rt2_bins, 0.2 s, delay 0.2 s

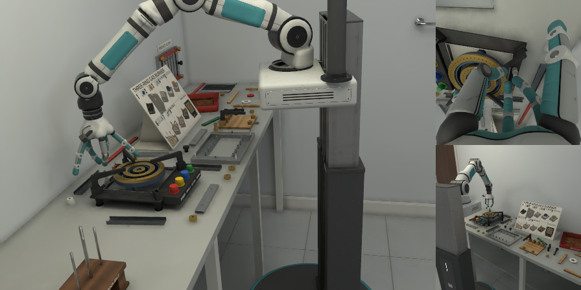R 676 202 147, -2 -2 -100, 55 -84 0, 15, tips 0 -17 146, 96 -31 142, 9 12 146, -9 12 146, -102 -33 139. Base. Camera 146 1563 735, 11 -92 -37, -99 -8 -8

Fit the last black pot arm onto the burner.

0 108 91 128 128 128 117 226 128 128 128 130 128 127 128 128 128 128 129 128 127 128 127 128 128 128
